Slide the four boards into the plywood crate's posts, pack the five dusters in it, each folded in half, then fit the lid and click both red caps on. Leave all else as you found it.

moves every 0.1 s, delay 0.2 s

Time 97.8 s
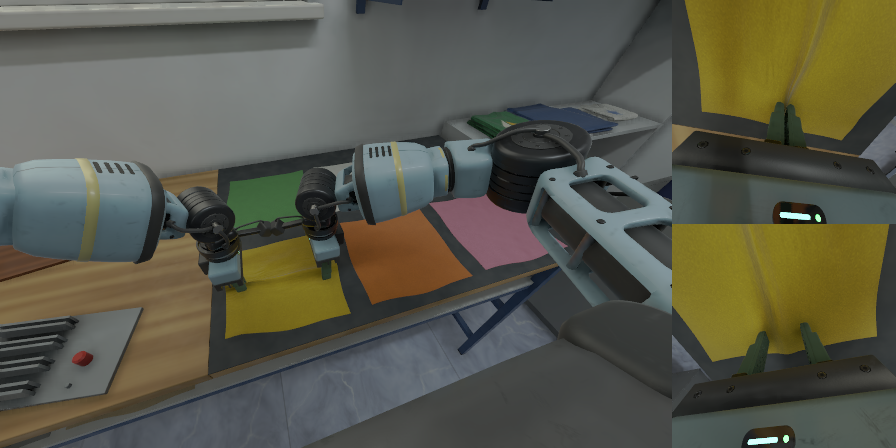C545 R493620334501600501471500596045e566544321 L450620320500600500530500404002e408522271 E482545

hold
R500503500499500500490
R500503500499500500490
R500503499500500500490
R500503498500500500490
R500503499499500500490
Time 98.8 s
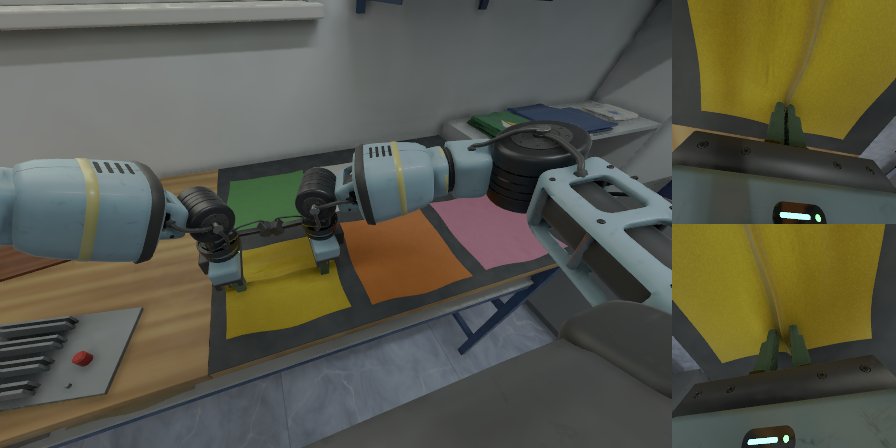C545 R493620334500600500471500596010e566544321 L450620320500600500530500404002e408522271 E482545

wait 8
R500504500
hold
R500503500
hold
hold
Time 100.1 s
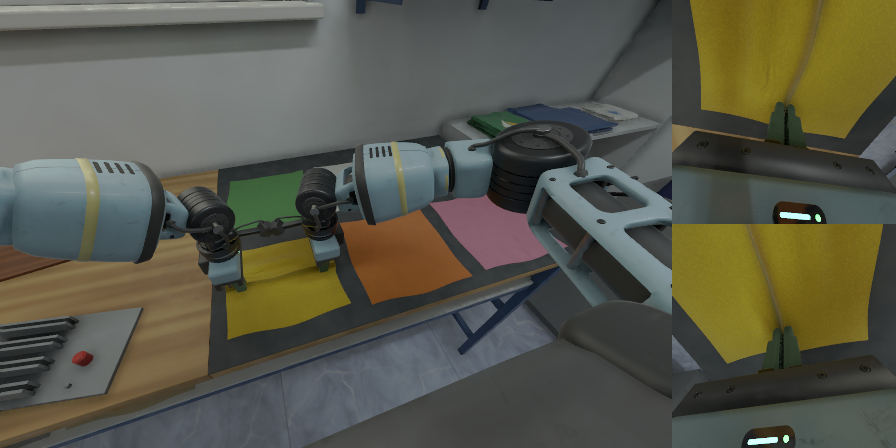C545 R493620334500600500471500596002e566544321 L450620320500600500530500404002e408522271 E482545

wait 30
R500496500 L500495500
R500490500 L500488500
R500481500 L500480501
R501476500 L500476500
R500473500 L500473499
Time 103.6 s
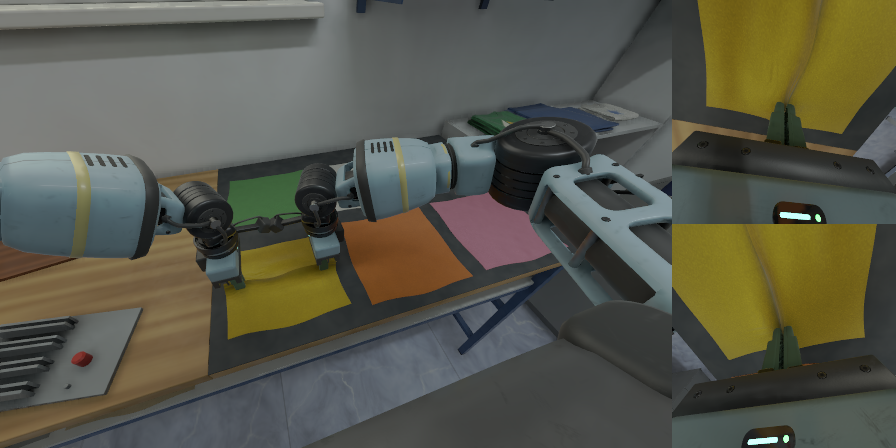C545 R493617333500600500471500596002e567543321 L450616320500600500530500404002e408521270 E482545

R500472500 L500472500
R499471500 L500472500
R500472500 L500472500
R500472500499499500500 L500471500
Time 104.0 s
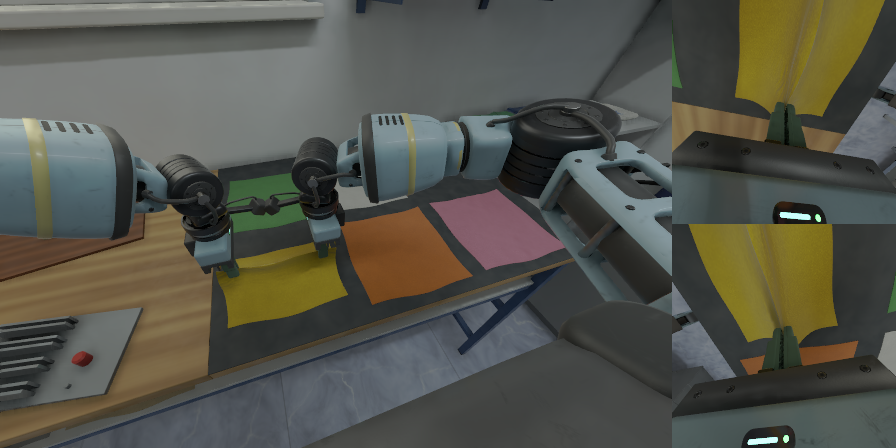C545 R493604334500600500471500596002e568537321 L450605320500600500530500404002e407514267 E482545

R500472500 L500472500
R500472500 L500472500
R500472501 L500472500
R500472501 L500472500
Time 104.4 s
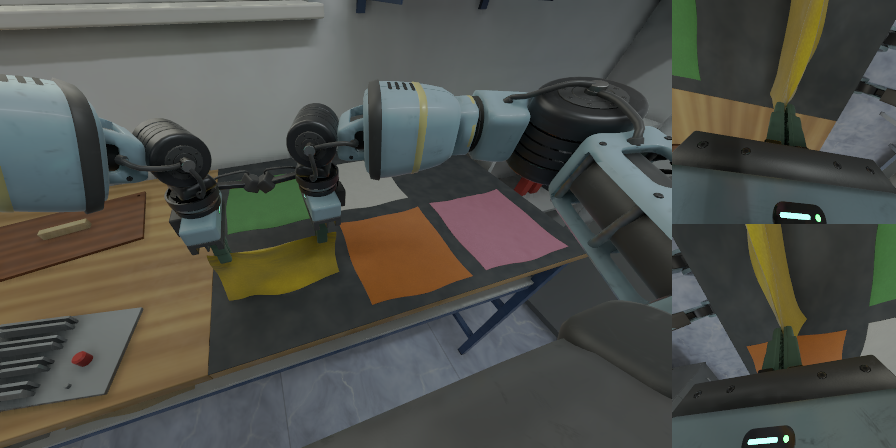C545 R493592333500600500471500596002e569532320 L450592320500600500530500404002e406508264 E482545

R500471500 L501472500
R500472500 L500471500
R500472500e498483496 L500471500e500494496
R500472500 L500472500e503489494
